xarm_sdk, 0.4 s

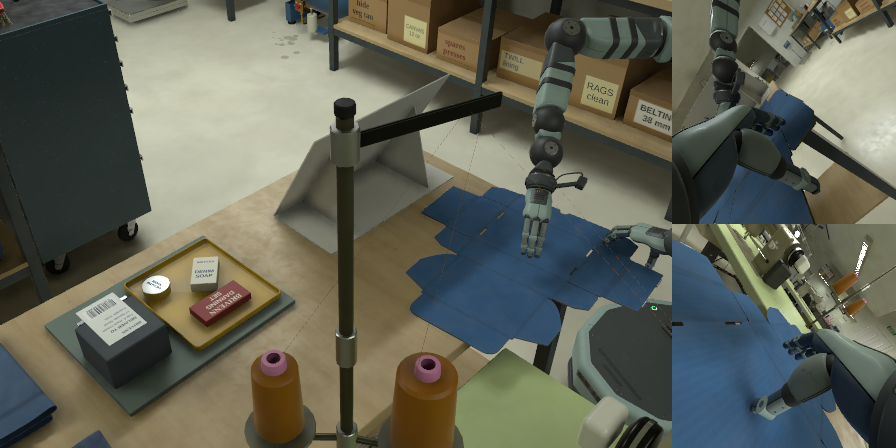R 569 43 847, 16 26 -95, 56 77 30, 81, tips 13 -6 103, 18 88 105, 3 88 105, -10 88 102. L 384 112 829, 14 -31 -94, -38 86 -34, 81, tips 13 9 104, 18 -86 105, 3 -88 105, -10 -88 102. Base. Camera 1305 1029 1808, -23 -76 -61, -96 30 -1
right.set_servo_cartesian([569.5, 43.1, 846.9, 162.4, -0.9, 144.6])
right.set_gripper_position(850)
right.move_thumb(13.4, -5.9, 102.7)
right.move_index(17.7, 87.5, 104.8)
right.move_middle(3.3, 87.6, 105.2)
right.move_ring(-10.5, 87.7, 102.3)
left.set_servo_cartesian([383.5, 112.1, 828.6, -160.2, 0.0, -156.4])
left.set_gripper_position(850)
left.move_thumb(13.3, 9.3, 103.7)
left.move_index(17.6, -85.8, 105.3)
left.move_middle(3.4, -87.6, 105.2)
left.move_ring(-10.5, -87.9, 102.2)
base.move(0.0, 0.0, 0.0)

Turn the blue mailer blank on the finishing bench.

right.set_servo_cartesian([563.5, 38.5, 842.3, 162.2, -0.9, 144.6])
right.set_gripper_position(840)
right.move_thumb(13.4, -5.1, 104.0)
right.move_index(17.7, 87.3, 105.4)
right.move_middle(3.3, 87.4, 105.3)
left.set_servo_cartesian([420.2, 146.3, 828.2, -160.1, -0.1, -149.5])
left.move_thumb(10.6, 10.9, 102.8)
left.move_index(17.7, -87.2, 104.5)
left.move_middle(3.4, -87.4, 105.2)
base.move(0.1, -0.1, 0.0)
